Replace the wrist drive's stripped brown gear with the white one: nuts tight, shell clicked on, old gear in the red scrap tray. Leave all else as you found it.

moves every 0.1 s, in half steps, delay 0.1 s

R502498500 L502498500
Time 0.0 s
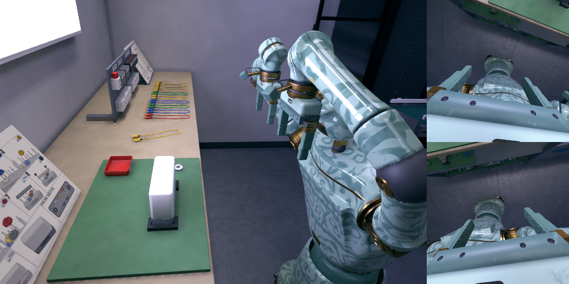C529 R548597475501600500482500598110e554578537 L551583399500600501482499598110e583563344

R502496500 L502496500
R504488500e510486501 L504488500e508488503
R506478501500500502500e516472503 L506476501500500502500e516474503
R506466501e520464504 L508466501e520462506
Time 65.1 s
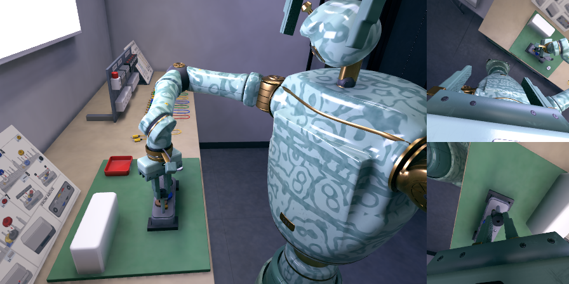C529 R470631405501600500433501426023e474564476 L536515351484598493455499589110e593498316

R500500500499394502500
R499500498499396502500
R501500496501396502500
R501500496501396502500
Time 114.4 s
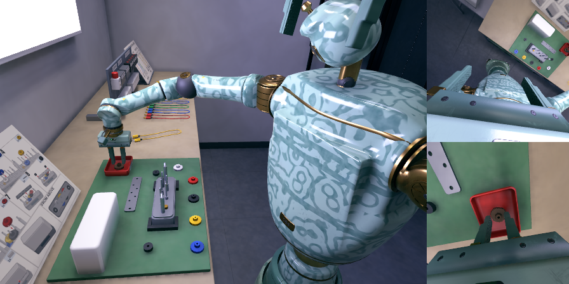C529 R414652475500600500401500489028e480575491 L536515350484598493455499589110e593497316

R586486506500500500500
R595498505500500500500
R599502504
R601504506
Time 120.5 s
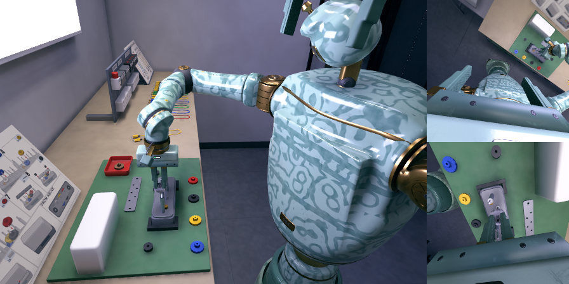C529 R466632414500600500401500489013e477569485 L536515351484598493455499589110e593498316

R502510501
R500510500
R500510500
R500510500
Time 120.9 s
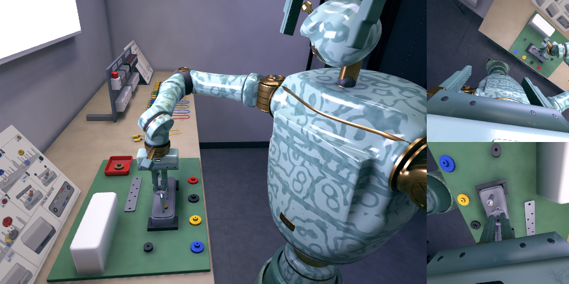C529 R466635414501600500401501489013e477570485 L536515351484598493455499589110e593498316

R502510499
R502510499
R500510500
R500510500
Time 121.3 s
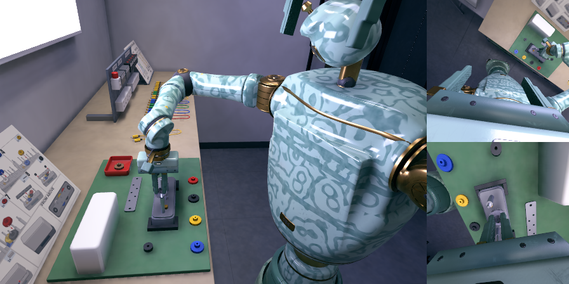C529 R467637414501600500401501489013e477571485 L536515351484598493455499589110e593497316

R502510499
R502510499
R500510500
R500510500
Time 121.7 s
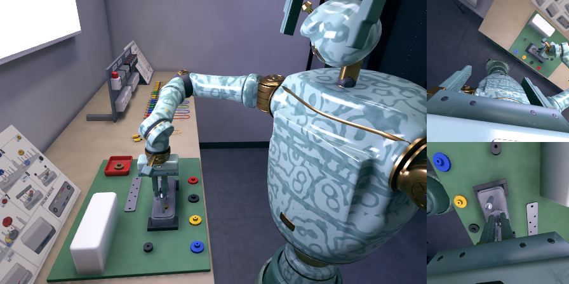C529 R467639414501600500401500489013e477573485 L536515351484598493455499589110e593497316

R500510500
R500510500
R502510499e499498498
R502510499
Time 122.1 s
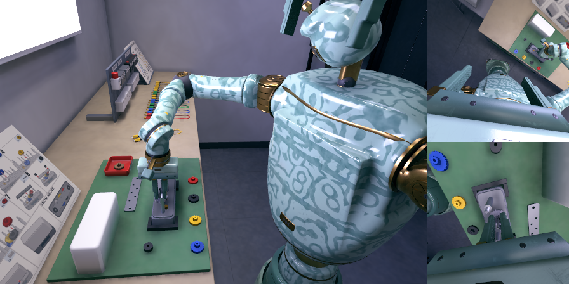C529 R466642414501600500401501489013e477574485 L536515351484598493455499589110e593498316

R500510500
R500510500
R500510500
R500510500
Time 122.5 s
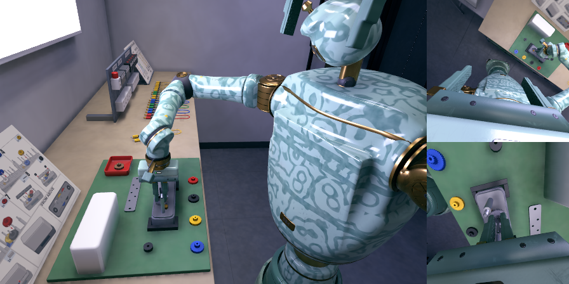C529 R467644414501600500401501489013e477574484 L536515351484598493455499589110e593497316

R500508500
hold
hold
hold
R500502500500500500515
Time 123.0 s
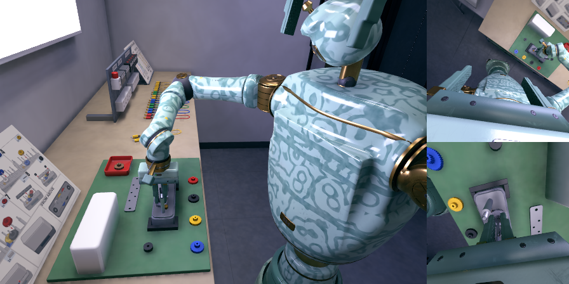C529 R467646414501600500401501489013e477575484 L536515351484598493455499589110e593497316

hold
hold
hold
R502490501
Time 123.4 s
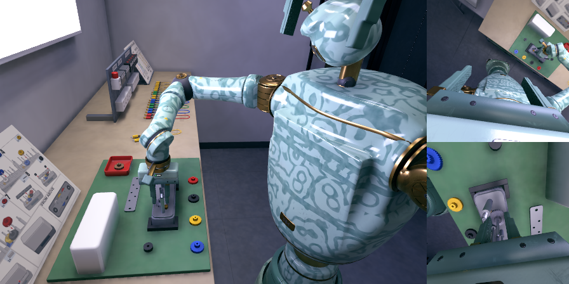C529 R466646414501600500401501489028e477575484 L536515350484598493455499589110e593497316

R502470501
R500448500
R502428499
R515430488
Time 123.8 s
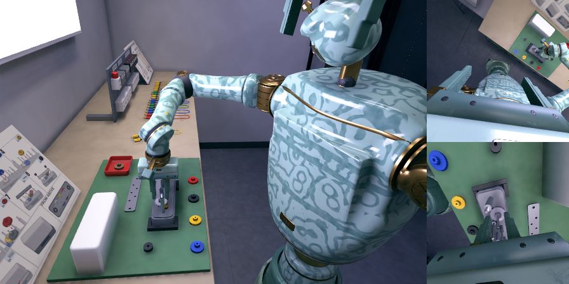C529 R466640414500600500401500489028e477572485 L536515351484598493455499589110e593497316

R540450458
R563474433500500500500
R572494422
R575514424e480510418
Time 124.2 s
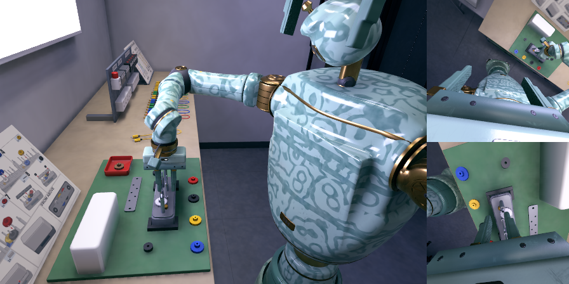C529 R474629406500600500401500489028e475568478 L536515351484598493455499589110e593497316

R570540429e486524419
R562562438e494542423
R551576445e500554432
R543578453e505554441
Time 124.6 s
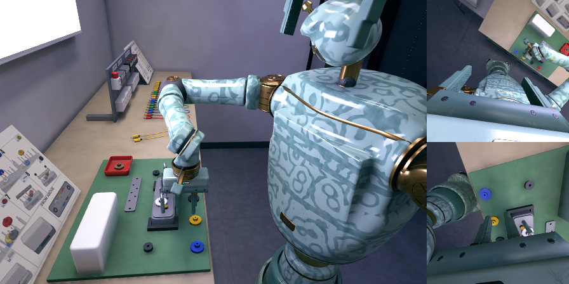C529 R489637391500600501401500489028e472573460 L536515350484598493455499589110e593497316

R534564466
R521542478
R510520491
hold
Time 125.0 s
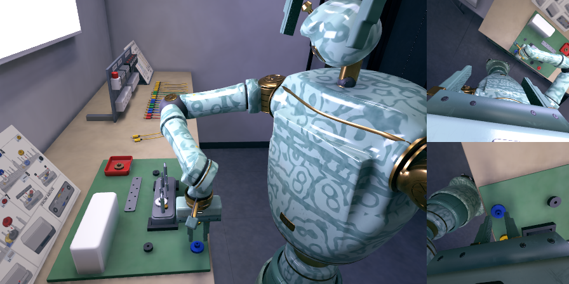C529 R497650383500600501401500489028e473583449 L536515350484598493455499589110e593497316

hold
hold
hold
R501516502
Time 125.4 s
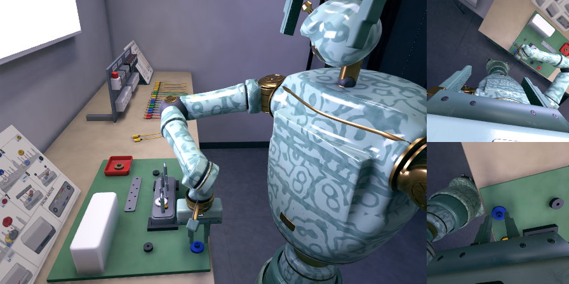C529 R497651382500600500401500489028e473583449 L536515350484598493455499589110e593497316

R501532504
R499526502
R500514500
hold
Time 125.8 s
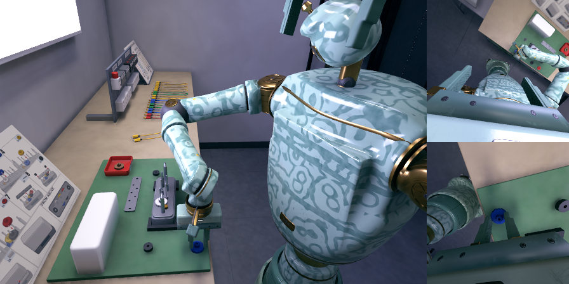C529 R497656383500600500401500489028e473586449 L536515350484598493455499589110e593497316

hold
R500498500500500500480
hold
hold
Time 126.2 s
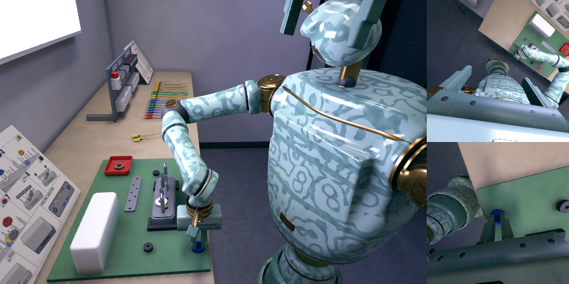C529 R497656383500600500401500489013e474587449 L536515350484598493455499589110e593497316

R501500502
hold
R500496500
R499486502
R493462512
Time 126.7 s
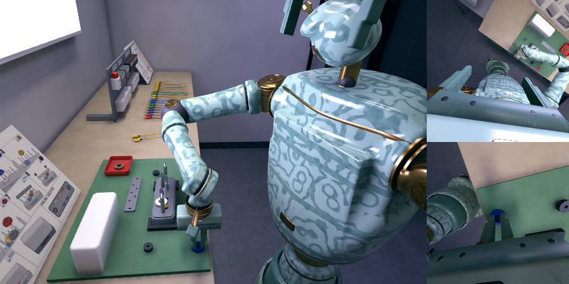C529 R497656383500600500401500489013e474586449 L536515351484598493455499589110e593497316

R484436525
R474422540
R465418553
R459418561
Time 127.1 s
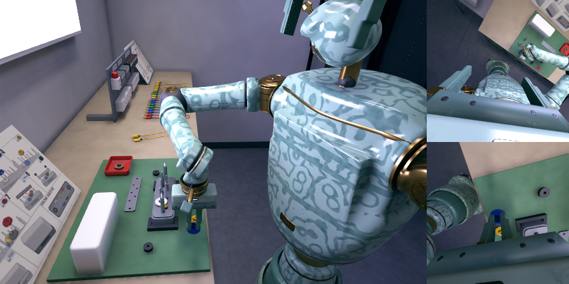C529 R493642389500600500401500489013e472579456 L536515350484598493455499589110e593497316

R455424564
R449442572
R443464582
R439482587e529478592
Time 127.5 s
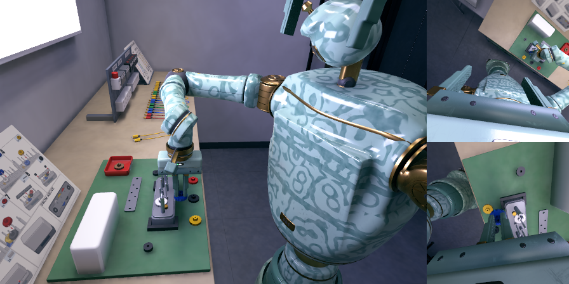C529 R482627404500600499401500489013e473569474 L536515350484598493455499589110e593497316

R440496583
R456512560
R478520533
R492514515
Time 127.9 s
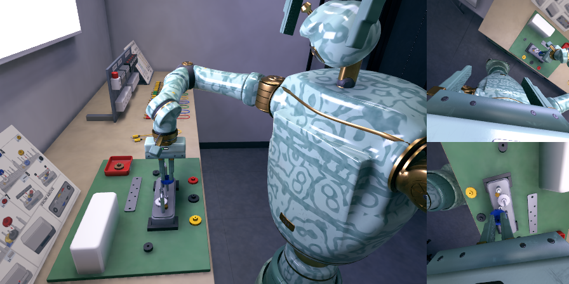C529 R471628419501600499401501489013e479566490 L536515351484598493455499589110e593498316

R497506505
hold
hold
hold
hold
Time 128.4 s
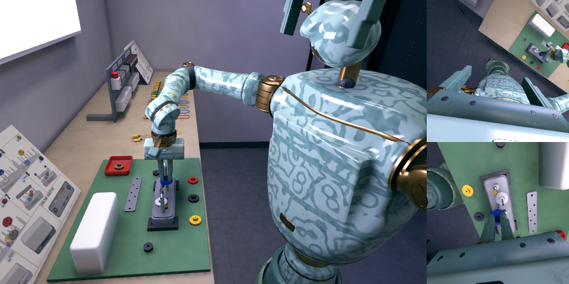C529 R470629420501600500401500489013e480567492 L536515351484598493455499589110e593498316

hold
R499500498
R499502496
R499504496
R499508498
R500510500
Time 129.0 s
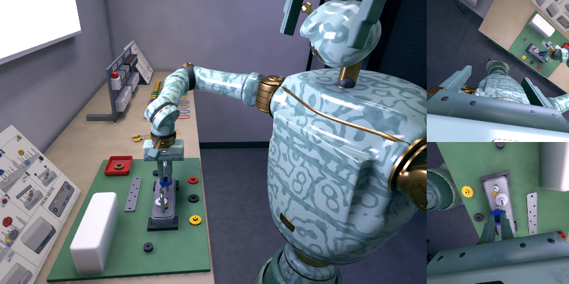C529 R470630420501600500401501489013e480567491 L536515350484598493455499589110e593498316

R500510500
R502512499
R502510499
R502510499
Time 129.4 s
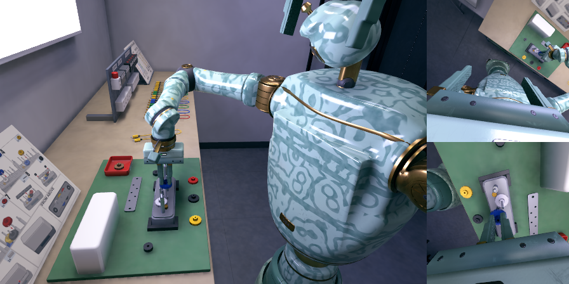C529 R470633420500600500401500489013e480569491 L536515351484598493455499589110e593498316

R500510500
R500510500
R502512499
R502512499
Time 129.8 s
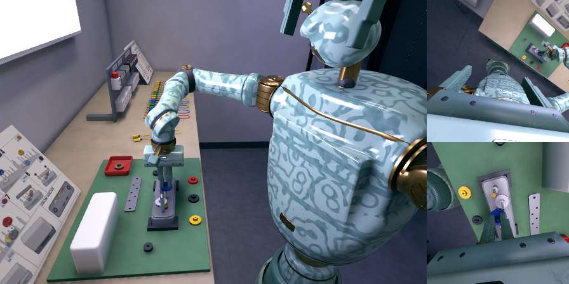C529 R470635420501600500401501489013e480570491 L536515351484598493455499589110e593498316

R500510500
R500510500
R502510499
R502510499
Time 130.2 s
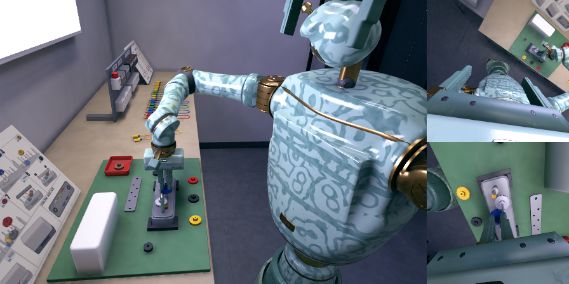C529 R470638420501600500401500489013e480571490 L536515351484598493455499589110e593498316

R500510500
R500510500
R502510499
R502510499
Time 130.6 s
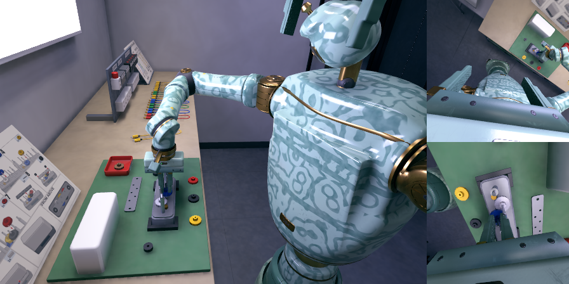C529 R470640420501600500401501489013e480572490 L536515351484598493455499589110e593498316

R500510500
R500510500
R500510500
R500508500
